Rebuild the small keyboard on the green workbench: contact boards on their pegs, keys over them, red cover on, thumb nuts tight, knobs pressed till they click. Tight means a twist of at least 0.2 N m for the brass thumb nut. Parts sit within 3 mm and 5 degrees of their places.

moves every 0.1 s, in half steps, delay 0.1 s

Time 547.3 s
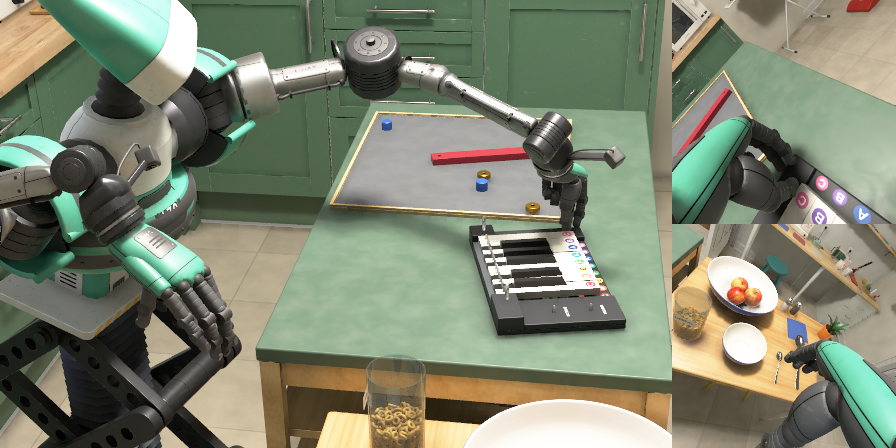C527 R447673526500600500589500455096t515488623i521606624m504606625r487607622l472604602e342643534 L587719669500600500456500410013t515467624i524439625m506439625r490460566l479461559e508653696

L500496504
L499492506
L499482506
L499472506
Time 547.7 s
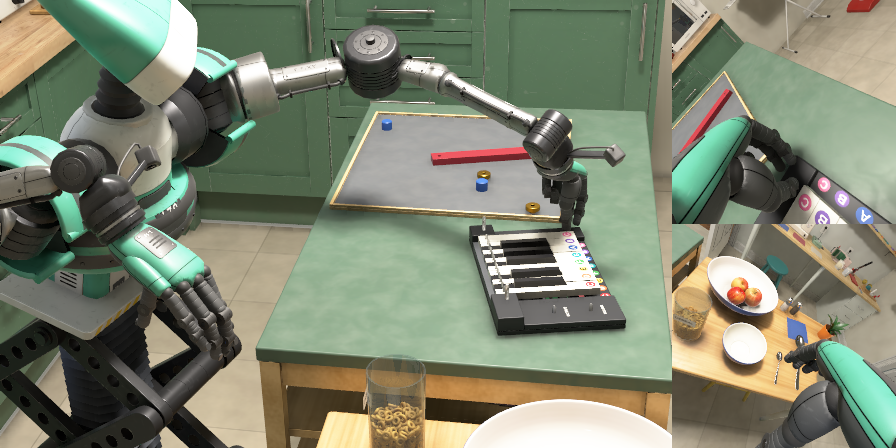C527 R447673526500600500589500455096t515488623i521606624m504606625r487607622l472604602e342643534 L587718670500600500456500410013t515467624i524439625m506439625r490460566l479461559e508653696

L500468504
L498470502
L498480500
Le498490498
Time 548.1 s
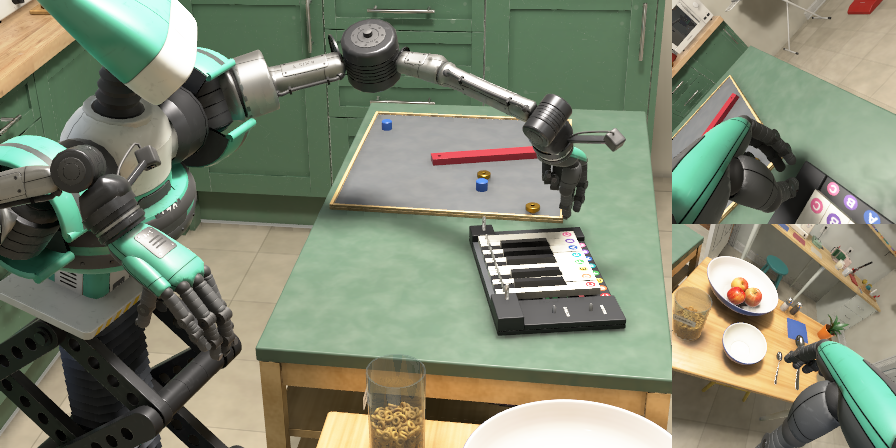C527 R447673526500600500589500455096t515488623i521606624m504606625r487607622l472604602e342643534 L587711671500600500456500410013t515467624i524439625m506439625r490460566l479461559e507651698

L500500500
hold
L500496500t500503500i500496500m500497500
L499482506t500509500i500491500m500491500
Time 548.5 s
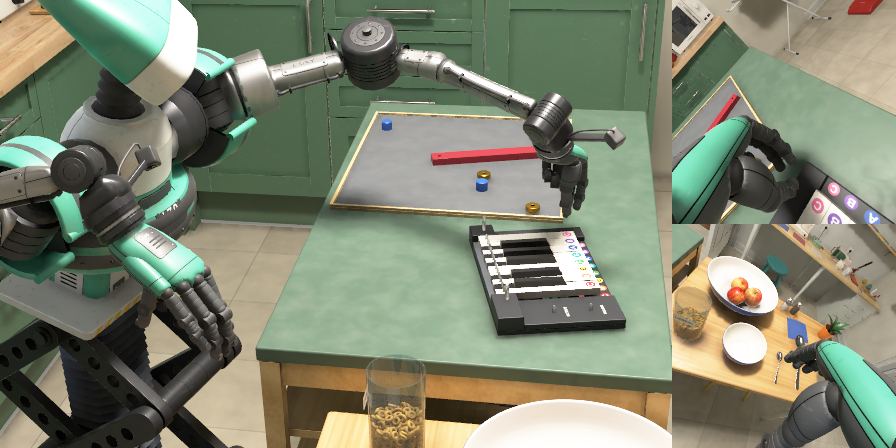C527 R447673526500600500589500455096t515488623i521606624m504606625r487607622l472604602e342643534 L587711671500600500456500410013t515467624i524439625m506439625r490460566l479461559e507650697

L496468518500498498500t500512500i500487500m500488500
L491470551500490498500
L486482587500484500500
L482492615500480502500
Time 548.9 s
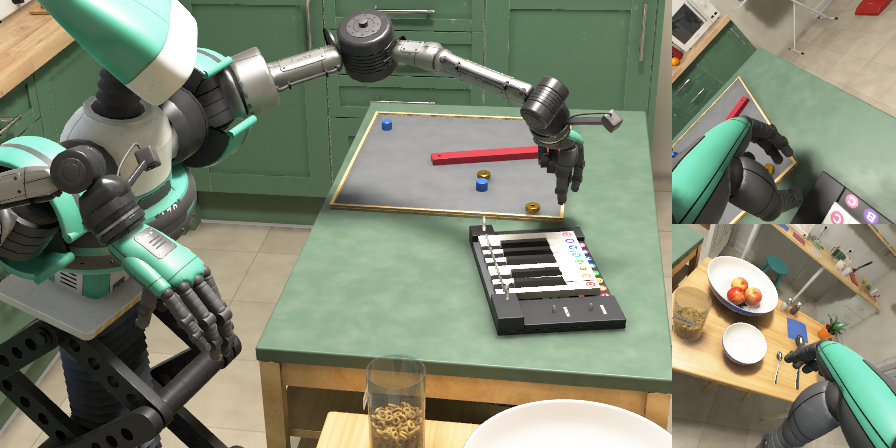C527 R447673526500600500589500455096t515488623i521606624m504606625r487607622l472604602e342643534 L586706678501600500460500408036t514479624i524427625m506427625r490460566l479461559e506648702

Re500500500 L478496627500478502500e473498576
L478500629500478500500e473506574
L478500627500478500500e471520572
L478500629502476500500
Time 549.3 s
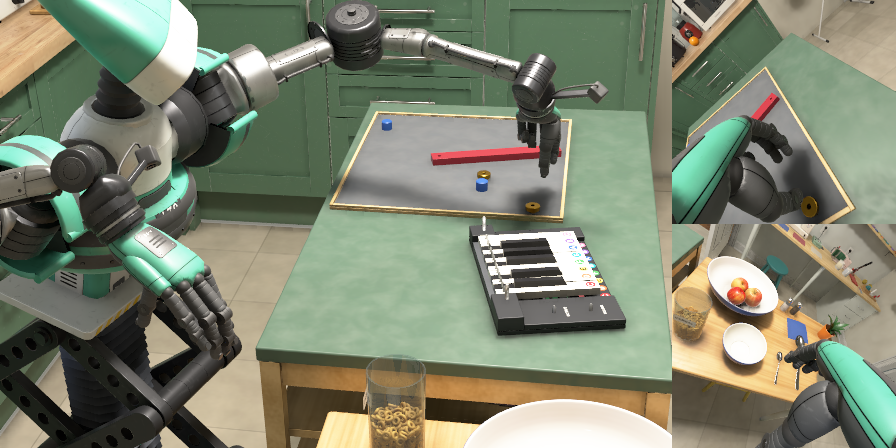C527 R447673526500600500589500455096t515488623i521606624m504606625r487607622l472604602e342643534 L582705704500600500475500403038t514480624i524426625m506426625r490460566l479461559e501648718

L478500629502476500500
L478500629500478500500
L478504627500478502500
L481508617502480502500
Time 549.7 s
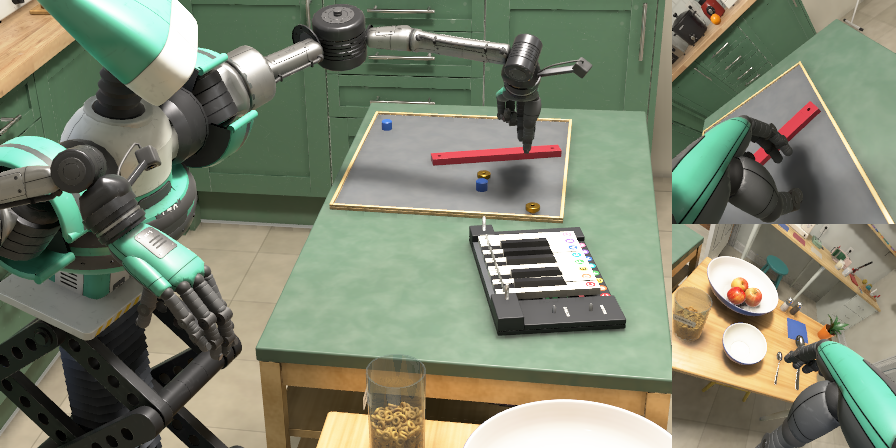C527 R447673526500600500589500455096t515488623i521606624m504606625r487607622l472604602e342643534 L577706735500600499494499400038t514480624i524426625m506426625r490460566l479461559e492654733

L483516603502482500500
L487526581502486498500
L491532559500488500500
L495532534
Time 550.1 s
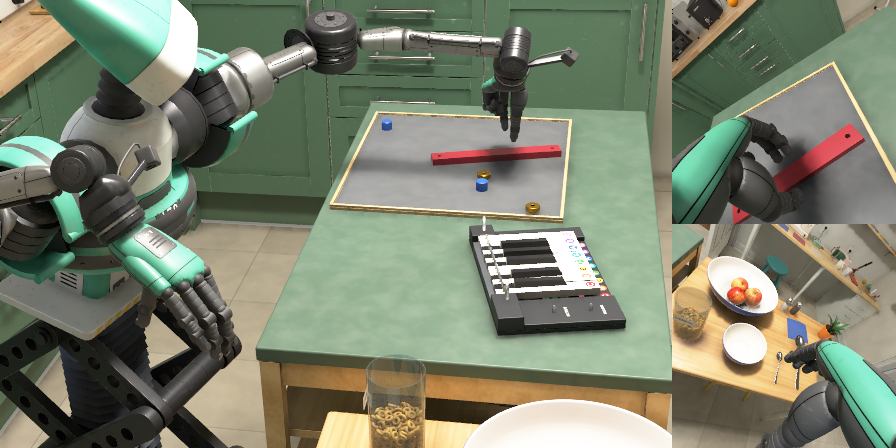C527 R447673526500600500589500455096t515488623i521606624m504606625r487607622l472604602e342643534 L574710752500600500504500400038t514480624i524426625m506426625r490460566l479461559e490656736

L499528512
L498518502
hold
hold
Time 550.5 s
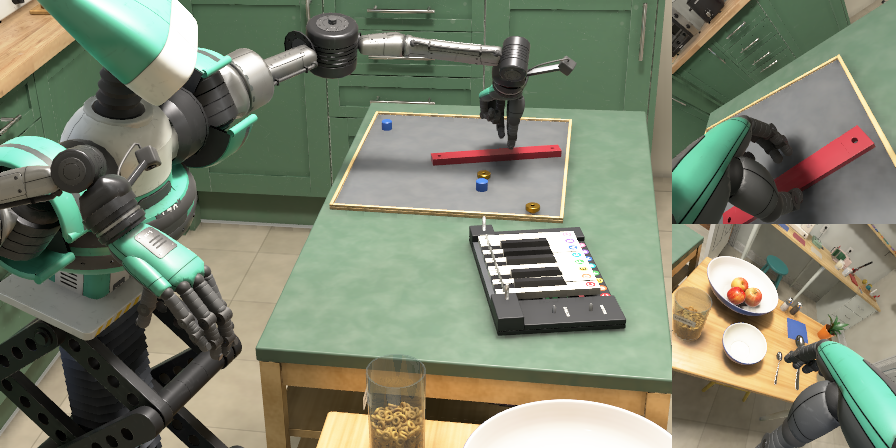C527 R447673526500600500589500455096t515488623i521606624m504606625r487607622l472604602e342643534 L574715755500600500506500400038t514480624i524426625m506426625r490460566l479461559e490658736

L500498500
L500502500
L500512500
L500522500500498498500
L500526500
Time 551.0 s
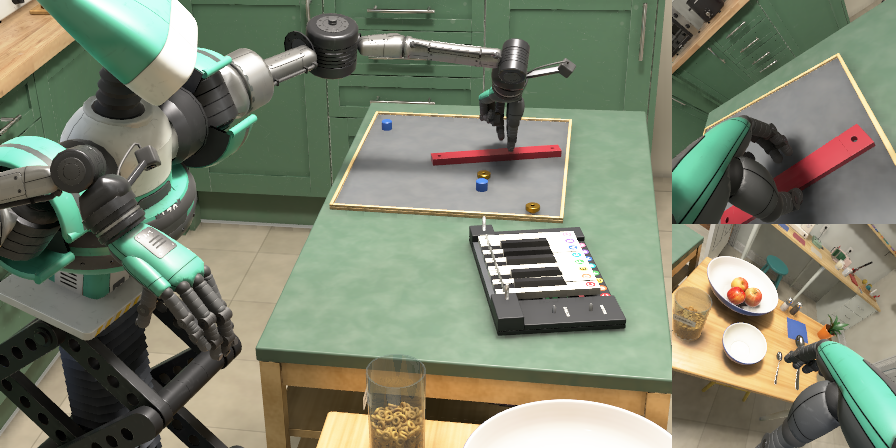C527 R447673526500600500589500455096t515488623i521606624m504606625r487607622l472604602e342643534 L574717755500600500506500400038t514480624i524426625m506426625r490460566l479461559e490659736

L500524500
L500518500
L500512500
hold
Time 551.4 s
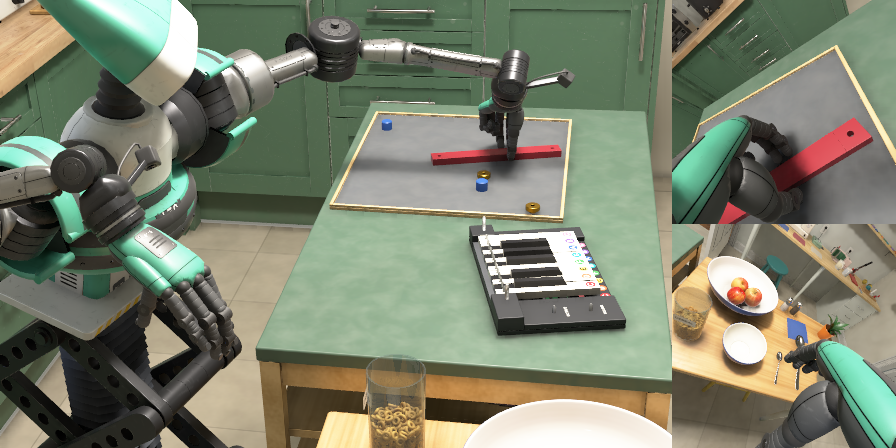C527 R447673526500600500589500455096t515488623i521606624m504606625r487607622l472604602e342643534 L574721755500600500507500400038t514480624i524426625m506426625r490460566l479461559e490660736

hold
Lt501497500i500502500m500502500
Lt501495500i500504500m500504500
Lt501495500m500504500
Lt500495500i500504500m500504500
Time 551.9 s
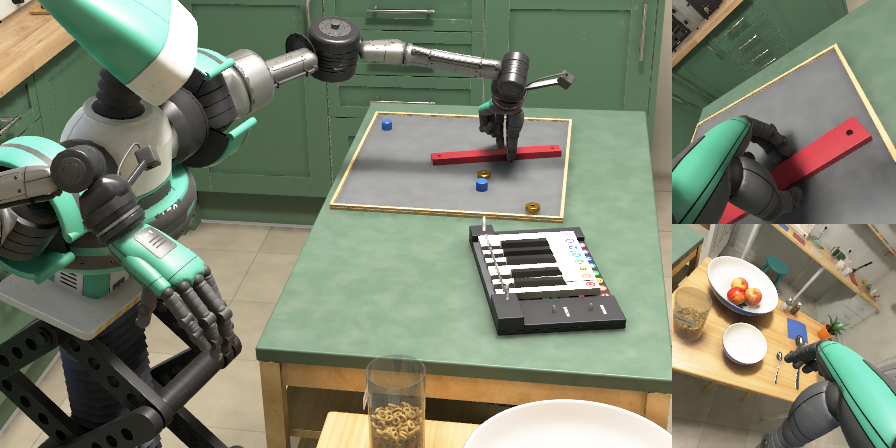C527 R447673526500600500589500455096t515488623i521606624m504606625r487607622l472604602e342643534 L574722755500600500507500400035t515478624i524428625m506428625r490460566l479461559e490660736

Lt500496500i500504500m500504500
Lt500496500i500504500m500504500
Lt500501500i500501500m500499500
L500500500t500491498i499503500m500504499r500500499
Lt501481494i498507498m500508497r500500497l500500498
Lt502474491i498511497m500512495
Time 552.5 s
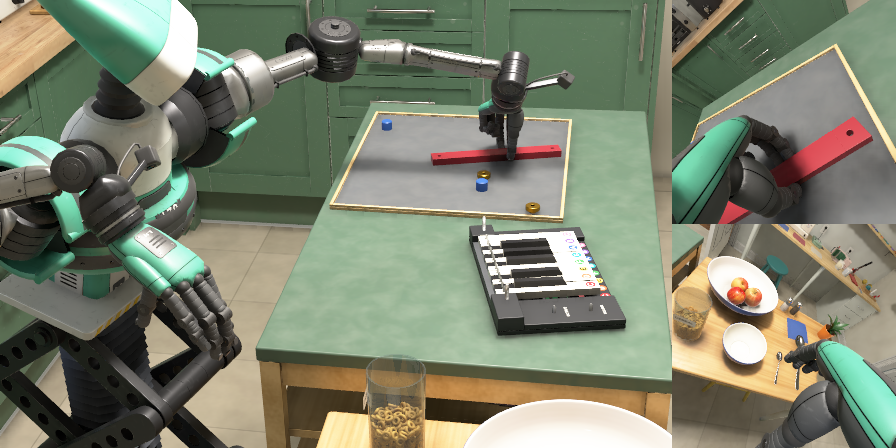C527 R447673526500600500589500455096t515488623i521606624m504606625r487607622l472604602e342643534 L574722755500600500507500400028t515474625i524432625m506431625r490460566l479461559e490660736

Li499512497r500500497l501500497
Li499513496m499513495r500500497
Ll501499498
Lr500500497l500500498
Lt503476492i498512497l500500498
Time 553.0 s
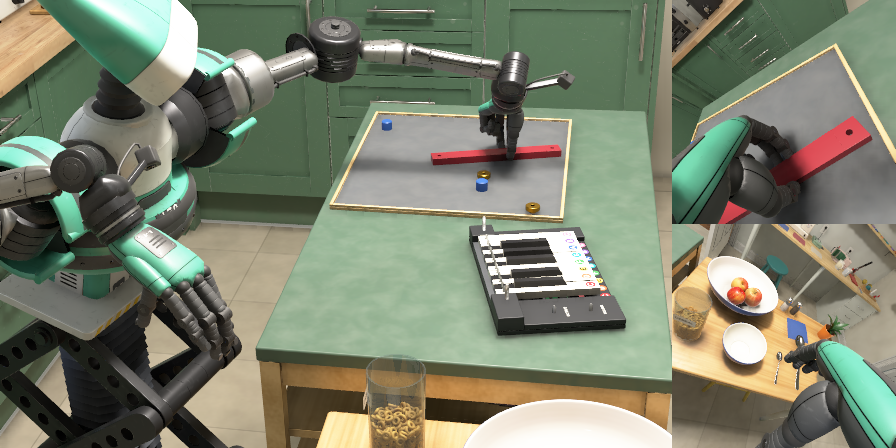C527 R447673526500600500589500455096t515488623i521606624m504606625r487607622l472604602e342643534 L574722755500600500507500400024t515472624i524432625m506432625r490460561l479460555e490660736

L500496500r500499497l500500498
L500480500
L498460496500502500500r500499498l500499498
L494438477500508500500
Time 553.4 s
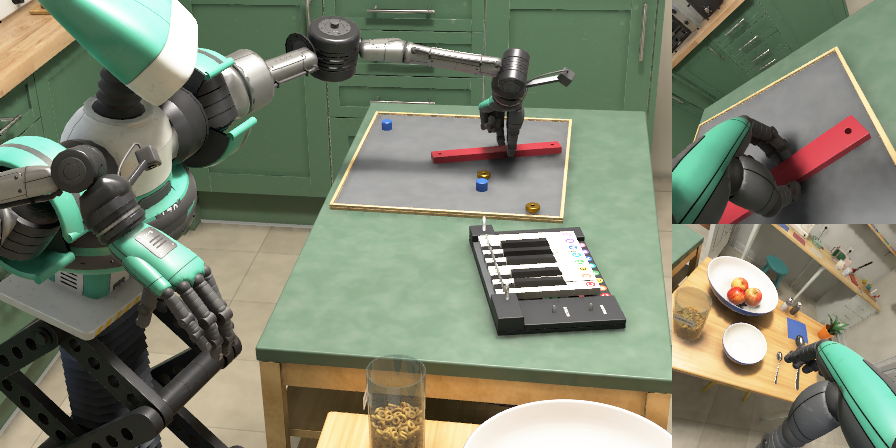C527 R447673526500600500589500455096t515488623i521606624m504606625r487607622l472604602e342643534 L574718755500600500506500400024t515472624i523432625m506433625r490459558l479460553e490659737

L492424455500516500500t502476492m500512496r500499498
L487432426502528500500
L483454402500538502500l500499499
L480476388500542502500r499499499e487498515
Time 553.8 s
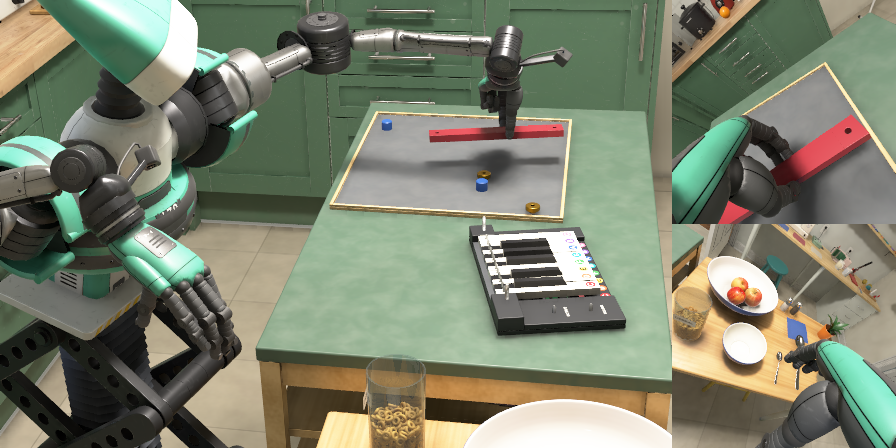C527 R446673526500600500589500455096t515488623i521606624m504606625r487607622l472604602e342643534 L572706743501600501491501400024t515472624i523432625m506432625r490458557l479459552e487658740

L478488384500544500500e489496509
Re500504498 L479496382500544500500e496494504
L479502382498544502500
L481502382498544502500
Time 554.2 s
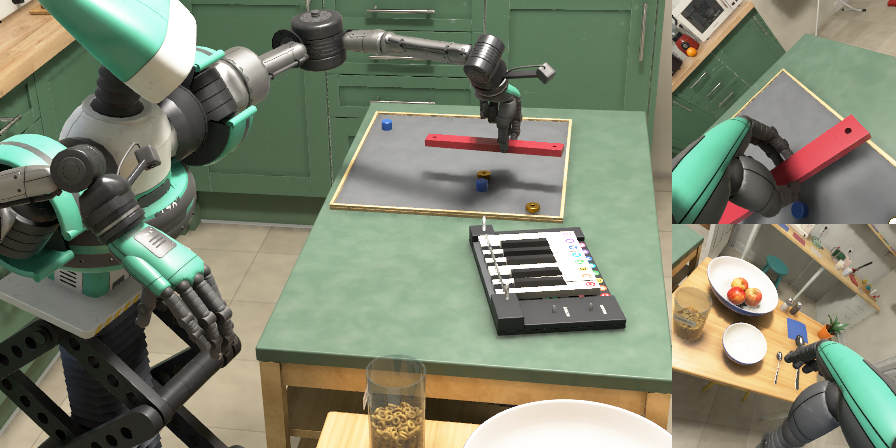C527 R446673526500600500589500455096t515488623i521606624m504606625r487607622l472604602e341643534 L567703719501600501460501408024t515472624i523432625m506432625r490458556l478458551e484657742

L481500382500546502500
L479500382500546502500
L477500381498544500500e518482476
L479500382498544500500e520476474
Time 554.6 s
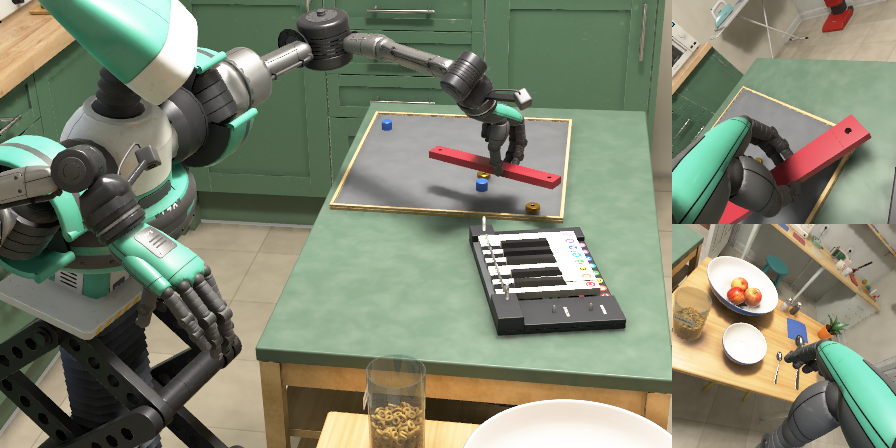C527 R447673526500600500589500455096t515488623i521606624m504606625r487607622l472604602e342643534 L563703694500600501432501426024t515472624i523432625m506432625r490458556l478458551e487656739

L480498384498544500500
L478500384498544502500
L478500384500544502500
L478500384500546500500e528480454
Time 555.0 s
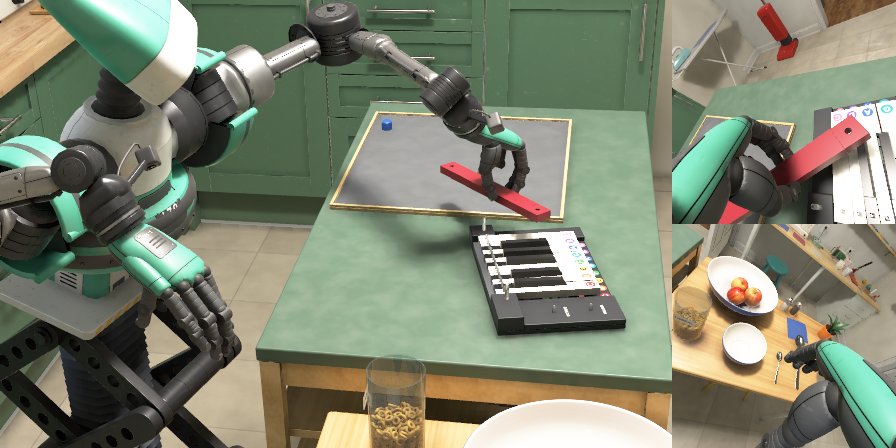C527 R447673526500600500589500455096t515488623i521606624m504606625r487607622l472604602e342643534 L558703669500600500412500452024t515472624i523432625m506432625r490458556l478458551e492652732

L480498386498544500500e526478452
L482498394498540500500e524482452
L483500404498536500500e522488454
L485504420498530500500e518492461
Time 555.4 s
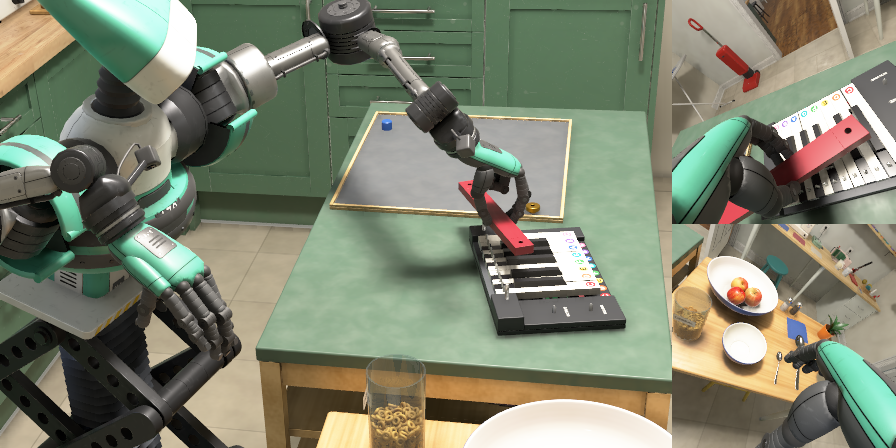C527 R446673526500600500589500455096t515488623i521606624m504606625r487607622l472604602e342643534 L554703645500600500402500481024t515472624i523432625m506432625r490458556l478458551e498647722

L489506439498524500500
L493512461498516500500
L496516482498508500500
L499512494t501476492r500499500
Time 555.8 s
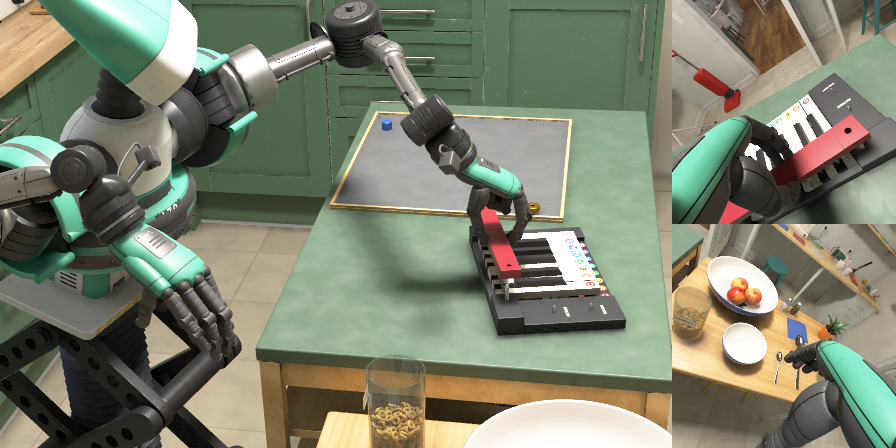C527 R447673526500600500589500455096t515488623i521606624m504606625r487607622l472604602e342643534 L552706634500600499400500497024t515472624i523432625m506432625r490458556l478458551e501647715

hold
L500500500
hold
L500500500
L502506500502500500500
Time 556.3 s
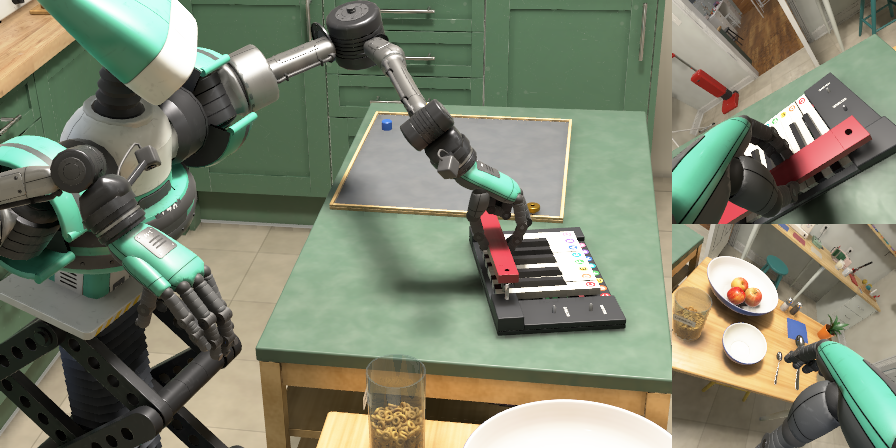C527 R447673526500600500589500455096t515488623i521606624m504606625r487607622l472604602e342643534 L552707633500600499400500497024t515472624i523432625m506432625r490457556l478458551e502647715

L502512500502500498500
L500514500502500498500
L500512500
L500514500
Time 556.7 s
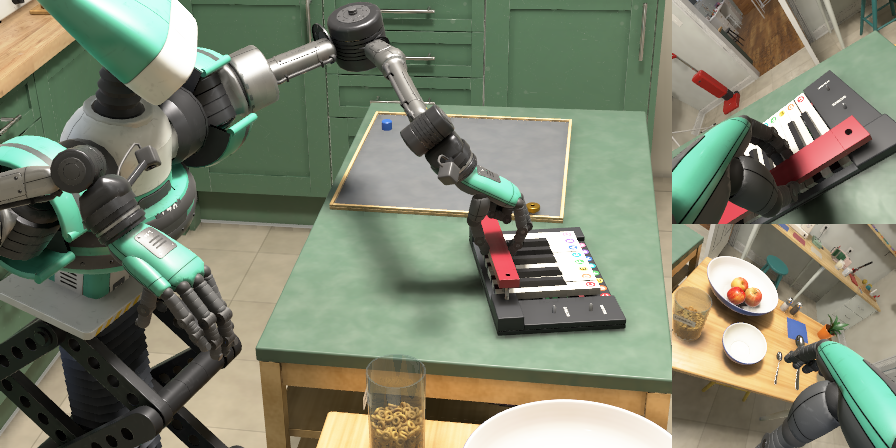C527 R447673526500600500589500455096t515488623i521606624m504606625r487607622l472604602e342643534 L552709633501600500400501497024t515472624i523432625m506432625r490457556l478458551e502648714

L500518500
L500520500
L500518500
L500514500
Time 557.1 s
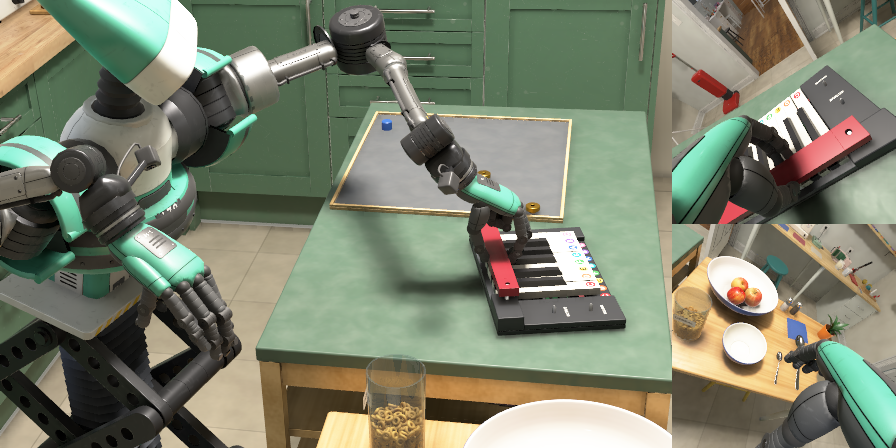C527 R447673526500600500589500455096t515488623i521606624m504606625r487607622l472604602e342643534 L552713633501600500400501497024t515472624i523432625m506432625r490457556l478458551e503649714

L498510500
L500506500
L500504500
hold
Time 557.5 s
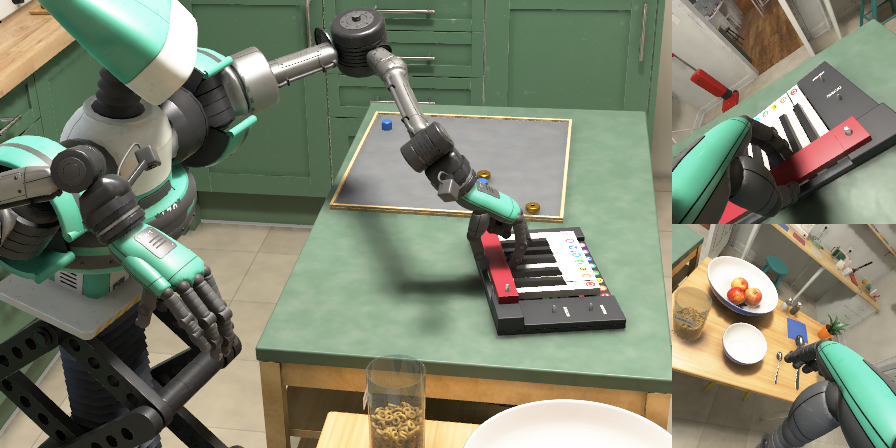C527 R447673526500600500589500455096t515488623i521606624m504606625r487607622l472604602e342643534 L552715633501600500400501497024t515472624i523432625m506432625r490457556l478458551e503650713

hold
Lt501488497i500506499m500507498
Lt500501500i500501500m500501500
Li500499500m500499500
Lt500501500i500498500m500498500
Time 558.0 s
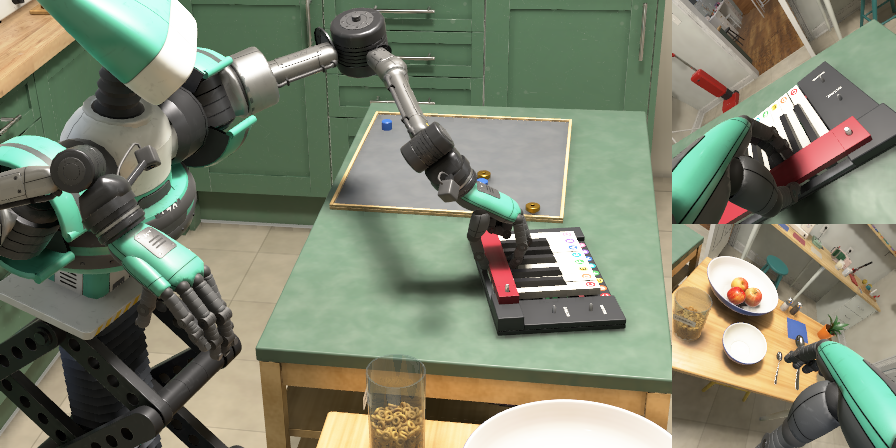C527 R447673526500600500589500455096t515488623i521606624m504606625r487607622l472604602e342643534 L552715633501600500400501497026t515474624i524432625m506432625r490457556l478458551e503650713

Lt500501500i500497500m500497500
Lt500502500i500497500m500497500
L500498500t500503500i500496500m500497500
Li500498500m500499500
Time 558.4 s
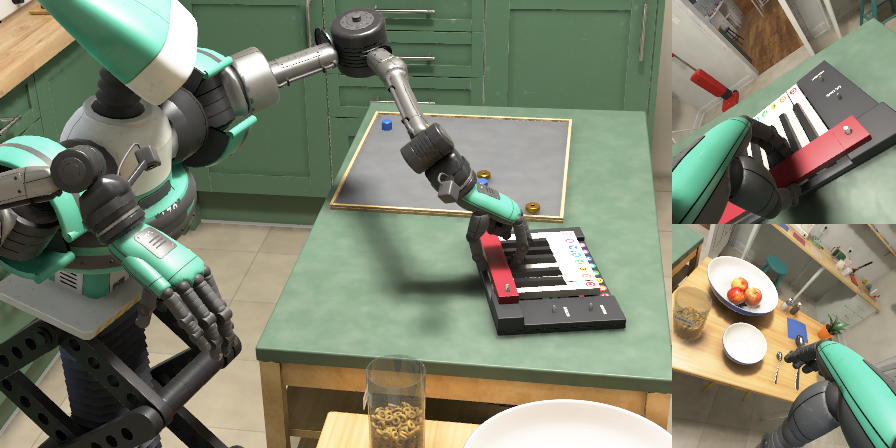C527 R447673526500600500589500455096t515488623i521606624m504606625r487607622l472604602e342643534 L552716633501600500400501497031t515475624i523429625m506429625r490457556l478458551e503650713

Lt500501500
hold
hold
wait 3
L500480500e498488500
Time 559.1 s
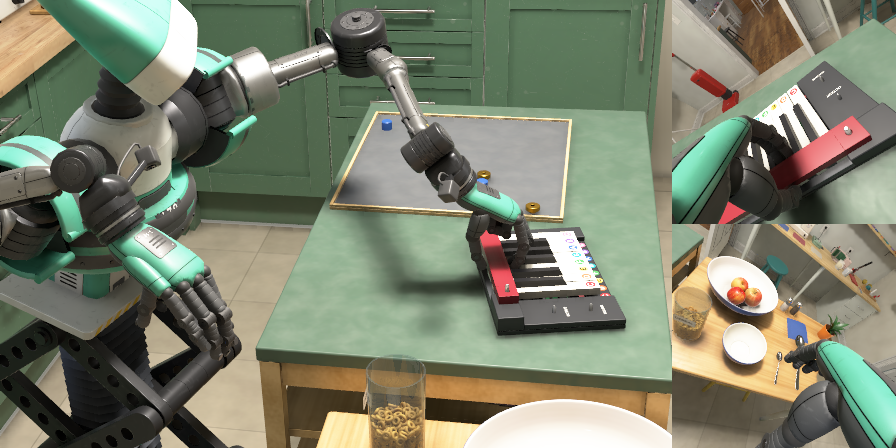C527 R447673526500600500589500455096t515488623i521606624m504606625r487607622l472604602e342643534 L552715633501600500400501497034t514477624i523427625m506428625r490457556l478458551e503650713

L501462506e495484508
L509452529500498500500t500501500i500501500r500501502l500501502e486488525
L521454558500496500500i500502500m500501500r500503510l501502509e478496546
L534470591500494500500r500502507l501502506e468506565
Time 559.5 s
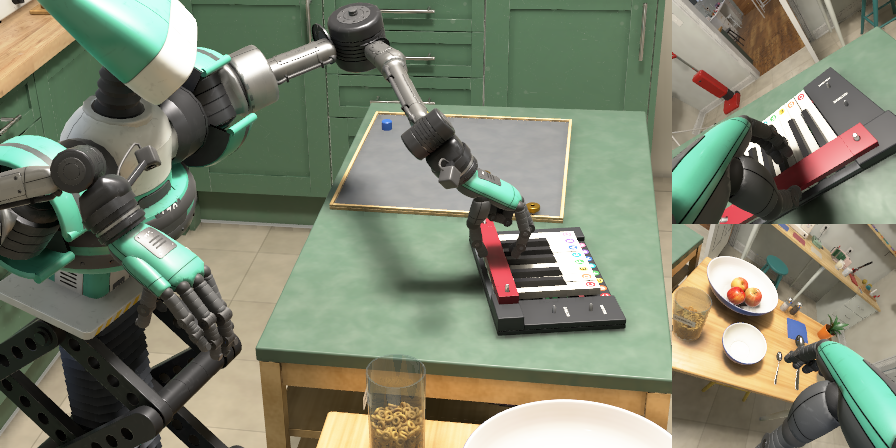C527 R447673526500600500589500455096t515488623i521606624m504606625r487607622l472604602e342643534 L553709636501600500400501496034t514477624i523427625m506428625r490457556l478459551e501648716

L542488614500492500500t501500500
L545500623500492500500r500500502l500500502
L545502625500492502500r500500502
L545502623500490500500
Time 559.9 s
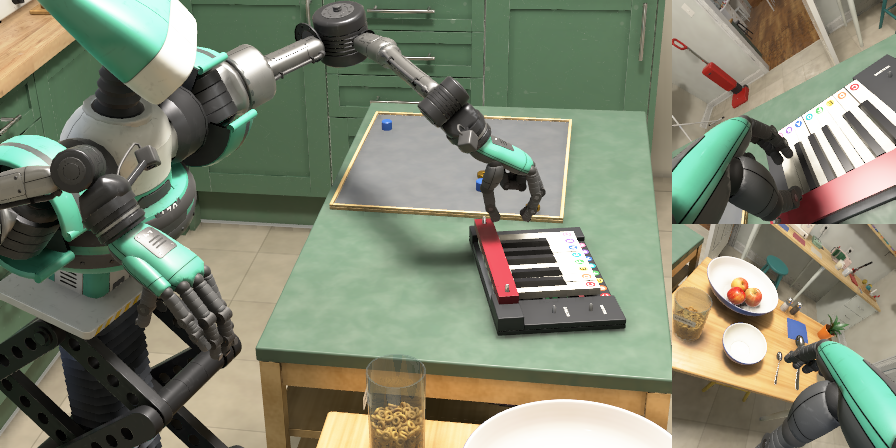C527 R447673526500600500589500455096t515488623i521606624m504606625r487607622l472604602e342643534 L561705657501600500400501491033t515477624i523429625m506429625r490459564l479461558e494652730

L545502621500490500500r500500501
L542510610502492500500
L535518598502494500500
L527528575500494500500
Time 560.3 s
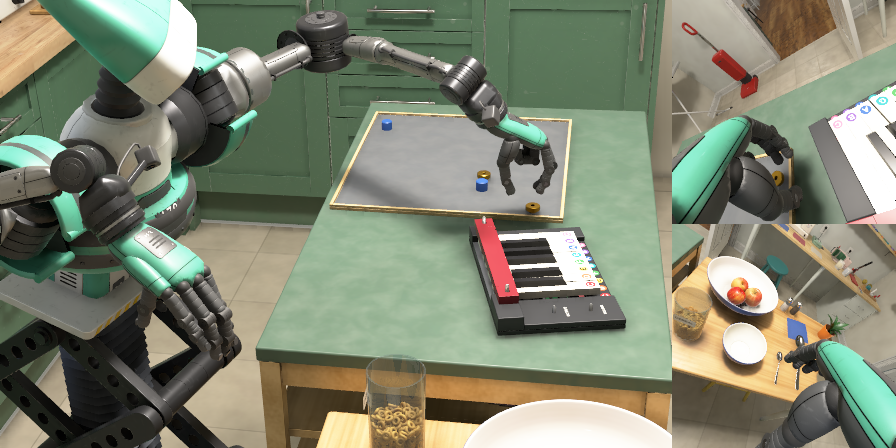C527 R447673526500600500589500455096t515488623i521606624m504606625r487607622l472604602e342643534 L571706683500600500401500485033t515477624i523429625m506429625r490460566l478461559e486658740

L521534554
L511534529
L505528512
L500516502500498498500
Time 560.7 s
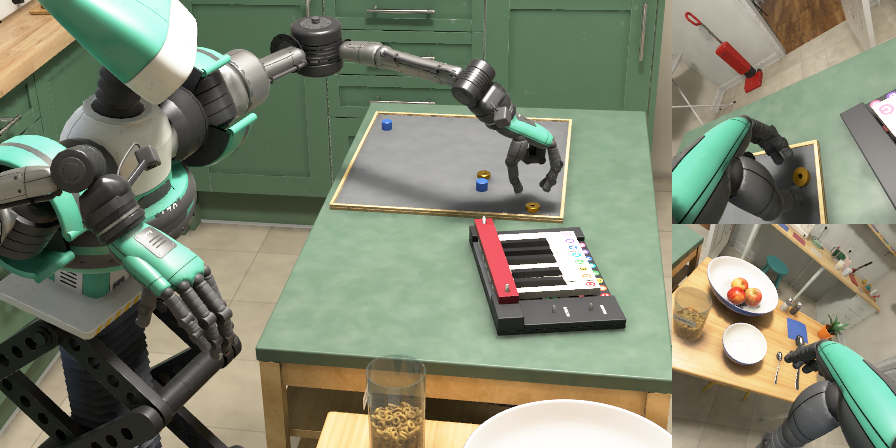C527 R447673526500600500589500455096t515488623i521606624m504606625r487607622l472604602e342643534 L575713695500600500402499483033t515477624i523429625m506429625r490460566l478461559e483661743

hold
L500500500
hold
L500502500
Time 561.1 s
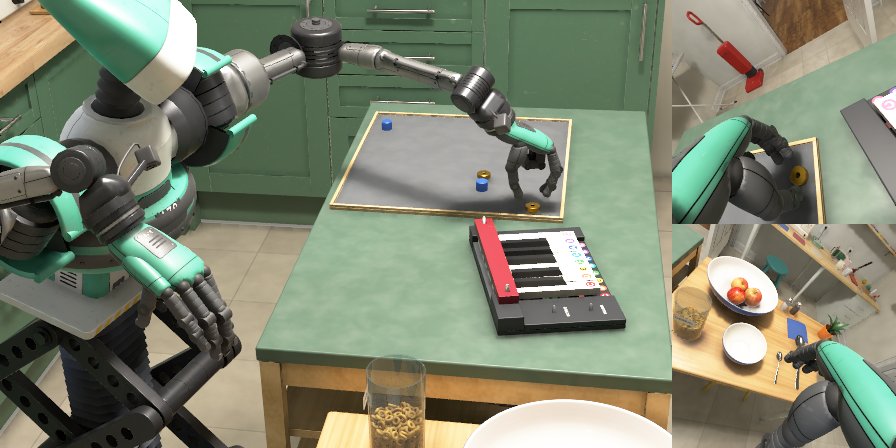C527 R447673526500600500589500455096t515488623i521606624m504606625r487607622l472604602e342643534 L576715695500600500402500482033t515477624i523429625m506429625r490460566l478461559e483661743

L500512500
L502524502
L502526502
L500524500
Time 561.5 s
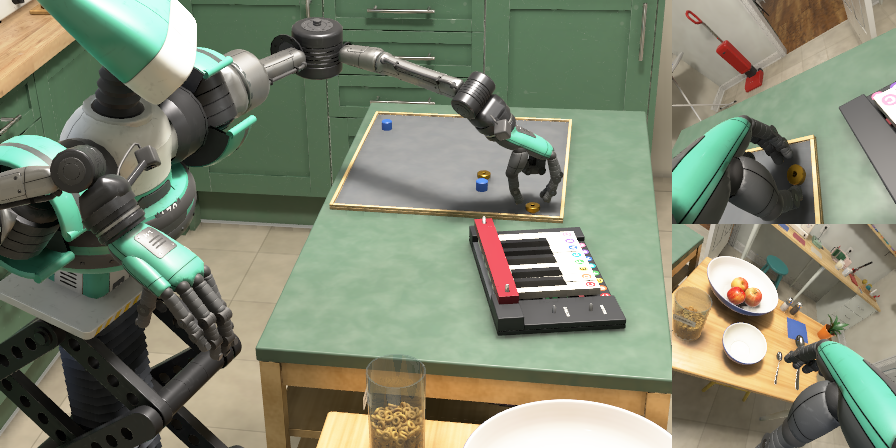C527 R447673526500600500589500455096t515488623i521606624m504606625r487607622l472604602e342643534 L576719695500600500402500482033t515477624i523429625m506429625r490460566l478461559e483661743

L500518500e506494499
L500514500
L500504500500500500500
hold
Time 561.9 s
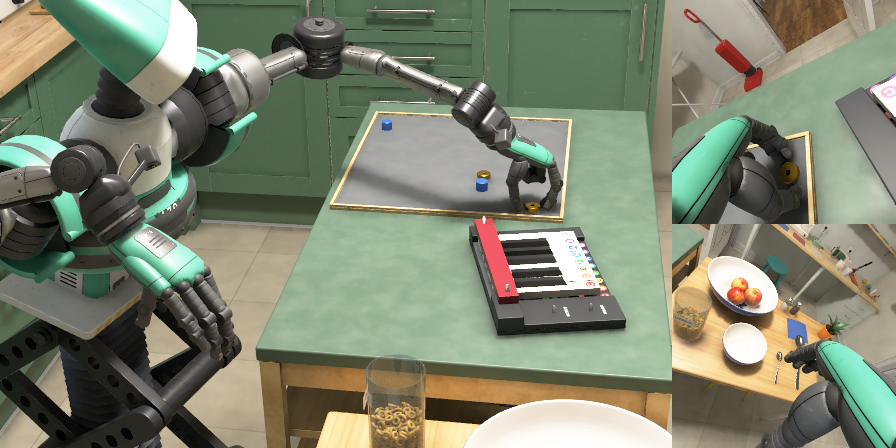C527 R447673526500600500589500455096t515488623i521606624m504606625r487607622l472604602e342643534 L576722695500600500402500482033t515477624i523429625m506429625r490460566l478461559e484661743

L500498500
Lt500498500i500503500m500503500
Lt500492500i500505500m500505500
Lt500491500i500505500m500505500
Lt500496500i500505500m500505500
Lt500496500i500505500m500505500
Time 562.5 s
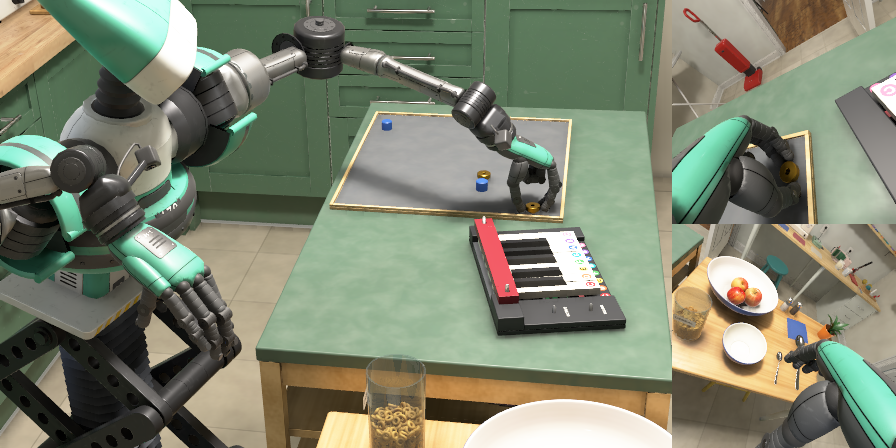C527 R447673526500600500589500455096t515488623i521606624m504606625r487607622l472604602e342643534 L576722695500600500402500482023t515472624i523433625m506433625r490460566l478461559e484661742

Lt500495499i500503499m500503499
Lt502481494i499508497m500508496r500500498l501500498
Lt503470488i498513495m499512494r500500497
Lt503471487i498514495m499512494l501500497
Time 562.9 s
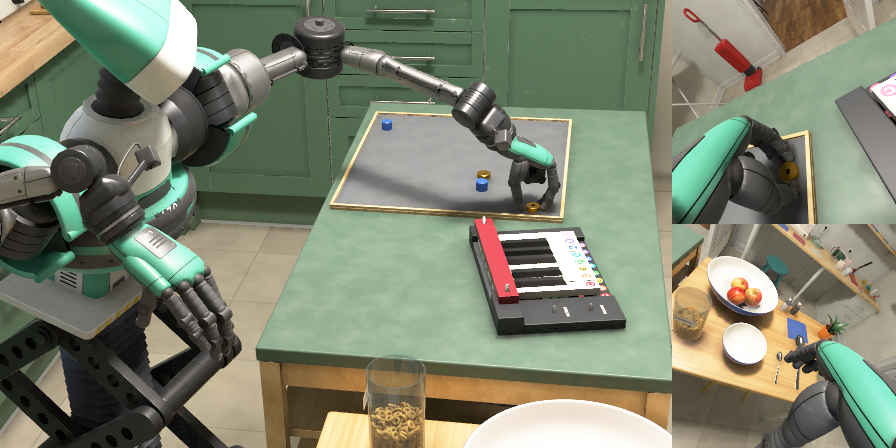C527 R447673526500600500589500455096t515488623i521606624m504606625r487607622l472604602e342643534 L576722695500600500402500482019t515470624i524435625m506436625r490460565l479461559e484661742

Lt503470487i498517494m499514494r500500497
Lr500500497l501500498
Li497518494m500515494l500500498
Lm500514494r500500497l500500498
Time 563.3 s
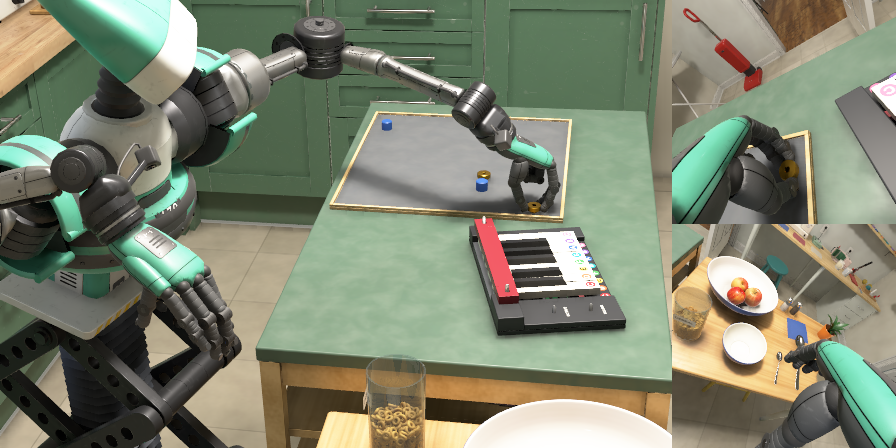C527 R447673526500600500589500455096t515488623i521606624m504606625r487607622l472604602e342643534 L576722695500600500402500482016t515467623i525435625m506437625r490460562l479461556e484661742

L500496500t503474489i497516495m500512495l500500498
L500480500t503475490i498515495r500499497l500499498
L498460496t502482494i498511497m500508497l500499498
L494436479500492500500t502485495i498510497m500507497r500499498l500499498
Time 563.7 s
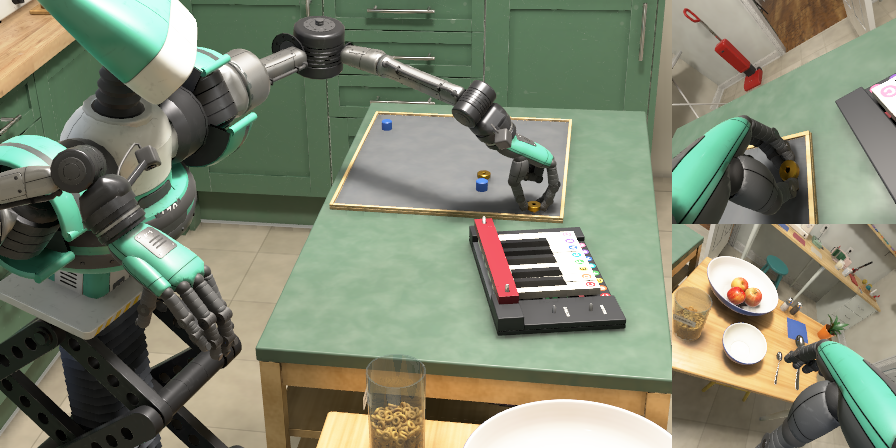C527 R447673526500600500589500455096t515488623i521606624m504606625r487607622l472604602e342643534 L576721695500600500402500482016t515468624i524436625m506437625r490460559l479460554e484661743

L488424457500484500500t502486496m499506498r500499498
L479432424500474500500t502485495l500499499
L473450399500466500500t502482494i498511497m499508497r500499499l500499499e548456440
L470472387500462502500t502478492i498513496m500509496r499498499e557452423
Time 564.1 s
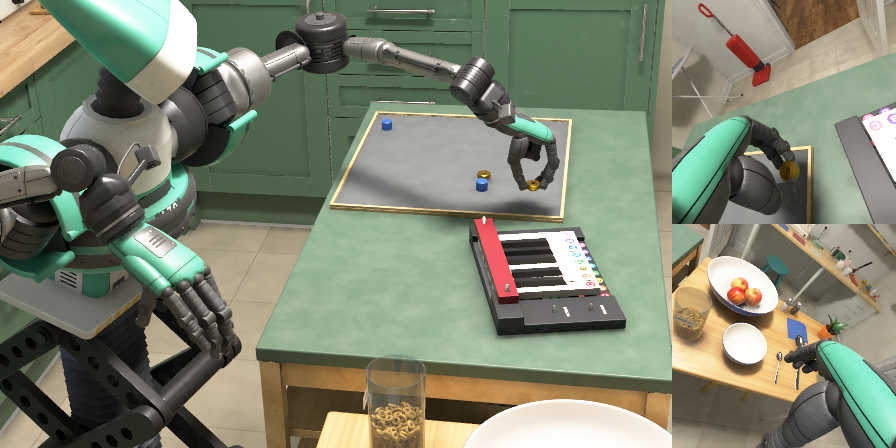C527 R446673526500600500589500455096t515488623i521606624m504606625r487607622l472604602e342643534 L573707687500600499404500471018t515469624i524435625m506437625r490459556l478459552e487657739

L468486383500460502500t503475490i498514495m500511495e558456409
L466498382502458502500i498515495e558464393
L467498380500458500500e551468384
L466500382500460500500t503475490e541478381
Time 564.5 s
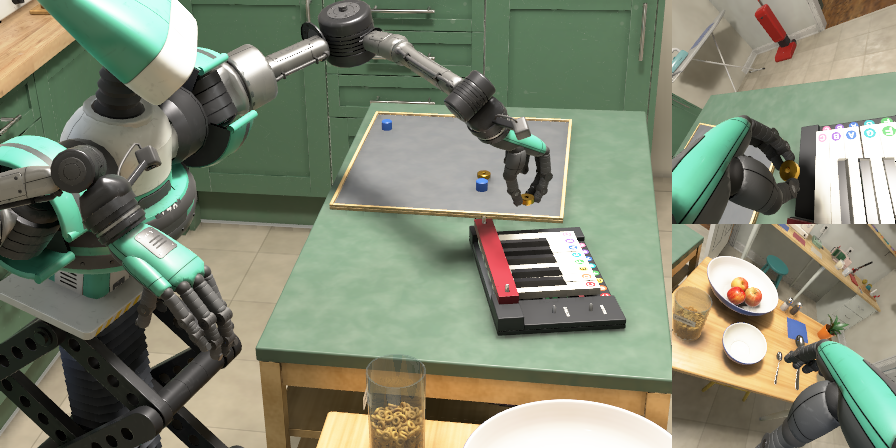C527 R447673526500600500589500455096t515488623i521606624m504606625r487607622l472604602e342643534 L567703663500600500417500444017t515468624i524436625m506437625r490457556l478458551e499648720

L466500382500460500500e533486375
L466502384500458502500
L468498385500460502500t502476491m500510496
L469500395500464500500t502477491i498514495
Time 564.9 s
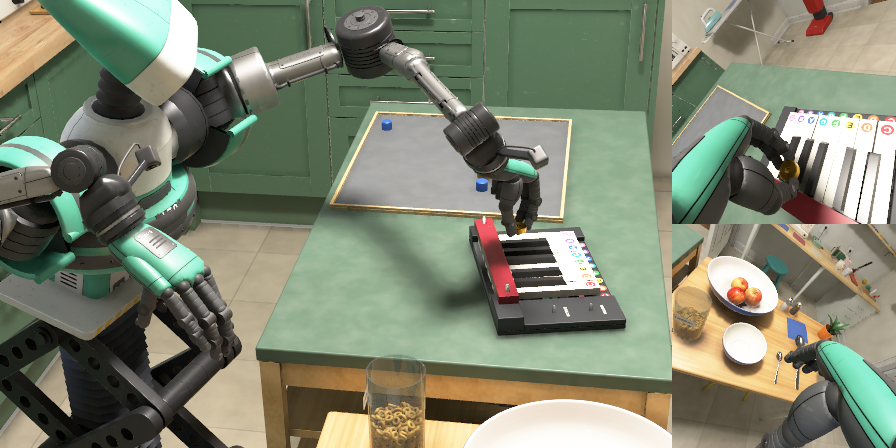C527 R447673526500600500589500455096t515488623i521606624m504606625r487607622l472604602e342643534 L560703638500600500438500422017t515468624i524435625m506437625r490457556l478458551e506645694

L472500405500468500500e488506384
L477500422498472500500t502478492m500509497e481498398
L482500438498478500500i498513496e479500418
L489506461498486500500e487508445
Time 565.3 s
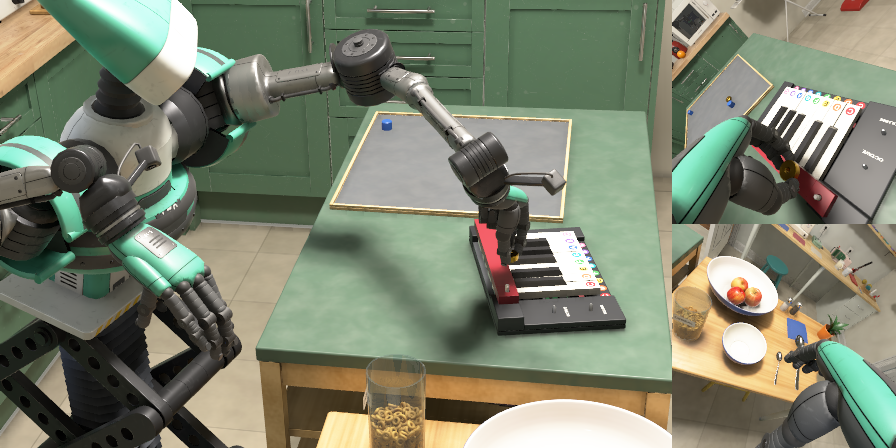C527 R447673526500600500589500455096t515488623i521606624m504606625r487607622l472604602e342643534 L554703617500600500459500409017t515468624i524436625m506437625r490457556l478458551e505646669

L494512477500492500500t503479492e493516469
Le497508490
L498504498t502481493i498512496m499509496
hold
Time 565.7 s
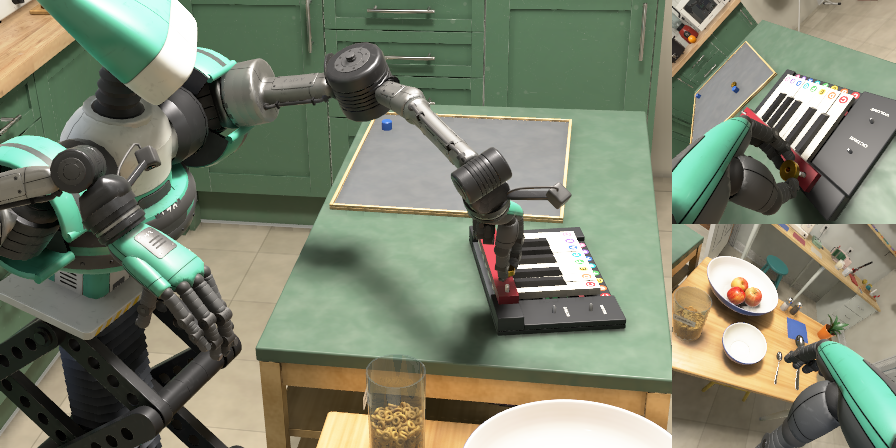C527 R447673526500600500589500455096t515488623i521606624m504606625r487607622l472604602e342643534 L552706611500600500466500406017t515468624i524435625m507437625r490457556l478458551e502649661

Li498513496
L500500500t503479493
L502506500t503478492i498514495m500509496
L502514500t503477491m500510496
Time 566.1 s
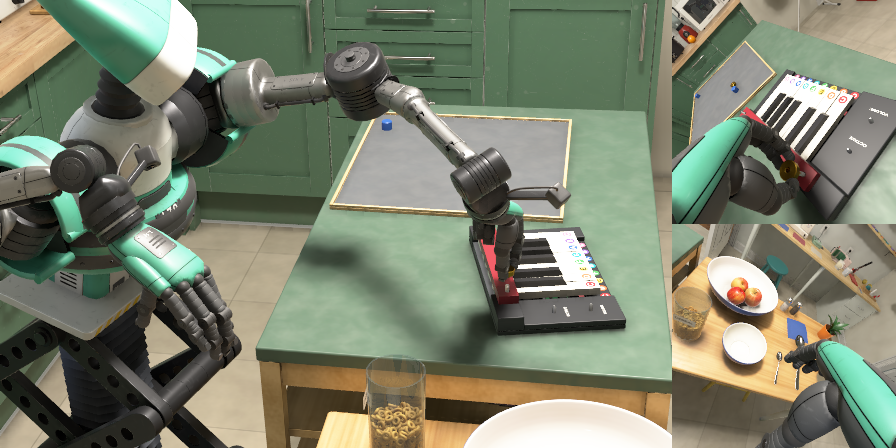C527 R447673526500600500589500455096t515488623i521606624m504606625r487607622l472604602e342643534 L552705611500600500466500406017t515468624i524436625m506437625r490457556l478458551e502648661

L502518500
L500516502
L500512502
L500508504500502500500
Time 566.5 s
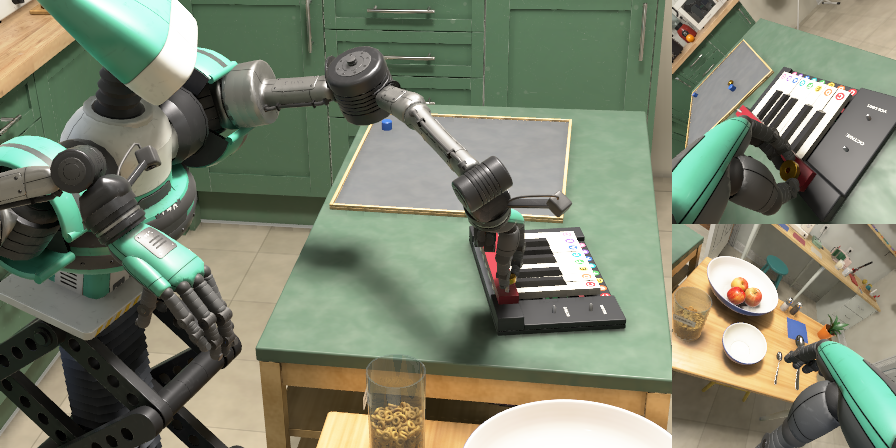C527 R447673526500600500589500455096t515488623i521606624m504606625r487607622l472604602e342643534 L553709611500600500466500406017t515468624i524436625m507437625r490457556l478458551e503650660

L498504504500516500500
L498504504500532500500
L498504504500548500500
L498506504500560498500
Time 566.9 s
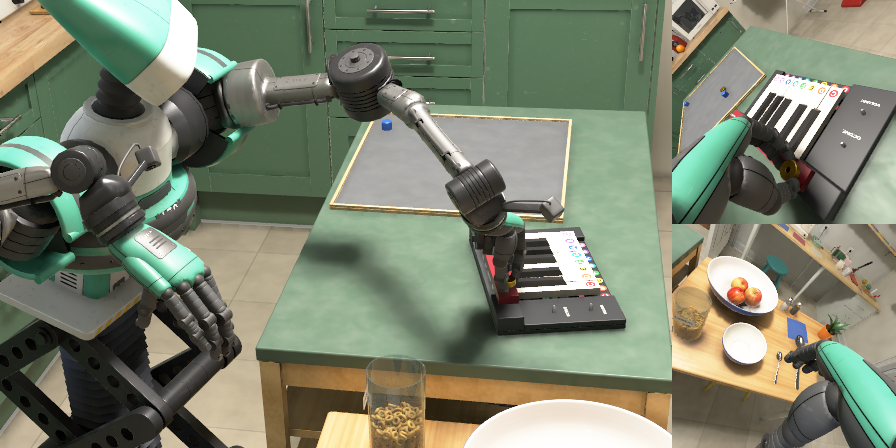C527 R447673526500600500589500455096t515488623i521606624m504606625r487607622l472604602e342643534 L552710612500600500455500411017t516468624i524436625m507437625r490457556l478458551e504649664

L500506504500568498500e508476567
L500506504500568500500
L498506504500546502500t501476491m499507497
hold
